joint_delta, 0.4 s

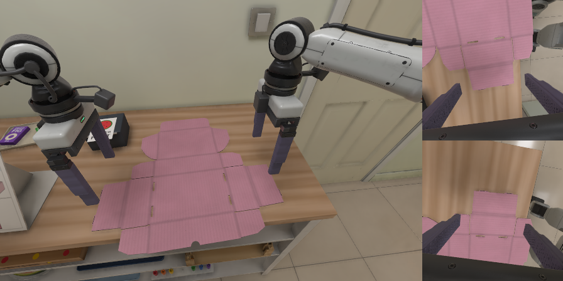R joints 94 22 -89 81 97 -97 -43, 496 -98 141, -8 -1 -100, -98 -20 8, 128. L joints 121 63 -120 116 -74 85 -28, 383 292 135, -8 -2 -100, -97 -25 8, 128. Torso joints 391. Base. Head 6 45. Camera 151 8 503, 71 7 -70, 10 -99 0

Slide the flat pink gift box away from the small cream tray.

R456494485491464537481472 L443495484494453449499500 B500500500
